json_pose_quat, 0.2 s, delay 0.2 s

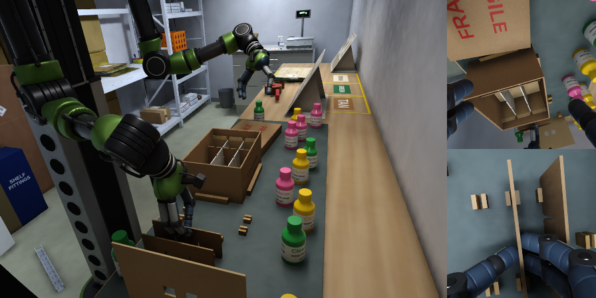R 475 -306 78, 21 -13 -97, -2 -99 13, 0, tips 0 -10 144, 12 6 146, -12 7 146. L 504 231 230, 3 -54 -84, 93 -29 23, 91, tips 0 55 146, 12 -54 146, -12 -54 146. Base. Camera 734 -699 496, -33 83 -45, 94 33 -7
{"right": {"position": [0.475, -0.306, 0.078], "rotation": [0.065, 0.992, -0.005, 0.105], "gripper": 0.000, "thumb": [0.000, -0.010, 0.144], "index": [0.012, 0.006, 0.146], "middle": [-0.012, 0.007, 0.146]}, "left": {"position": [0.504, 0.231, 0.230], "rotation": [0.243, 0.790, 0.544, -0.147], "gripper": 0.091, "thumb": [0.000, 0.055, 0.146], "index": [0.012, -0.054, 0.146], "middle": [-0.012, -0.054, 0.146]}, "base": [0.000, 0.000, 0.000]}

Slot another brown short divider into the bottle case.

{"right": {"position": [0.475, -0.304, 0.111], "rotation": [0.065, 0.992, -0.007, 0.104], "thumb": [0.000, 0.010, 0.134], "index": [0.012, -0.009, 0.138], "middle": [-0.012, -0.009, 0.138]}}
